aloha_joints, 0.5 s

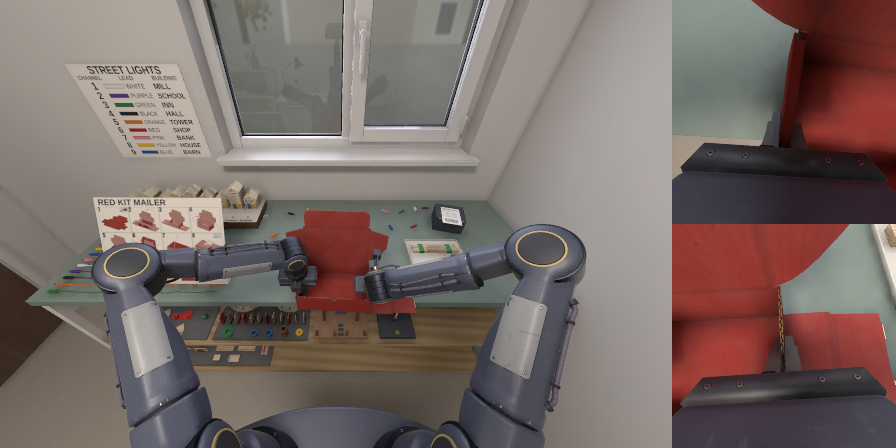R joints 15 48 38 119 -114 51 103, 513 -112 760, 60 -2 -80, -2 -100 1, 3. L joints 25 57 56 103 -80 68 65, 492 115 757, 18 0 -98, -2 -100 0, 10. Torso joints 389. Base. Head 0 40. Camera 55 1 1412, 76 0 -64, 0 -100 0
[0.439, 0.993, 0.982, 1.803, -1.390, 1.182, 1.134, 0.09, 0.270, 0.832, 0.662, 2.070, -1.996, 0.886, 1.797, 0.03, 0.389, 0.000, 0.000, 0.000, -0.001, 0.700]

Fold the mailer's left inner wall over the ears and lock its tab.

[0.428, 1.005, 0.966, 1.800, -1.396, 1.175, 1.157, 0.00, 0.283, 0.815, 0.678, 2.103, -2.024, 0.888, 1.822, 0.37, 0.387, 0.000, 0.000, 0.000, -0.001, 0.700]
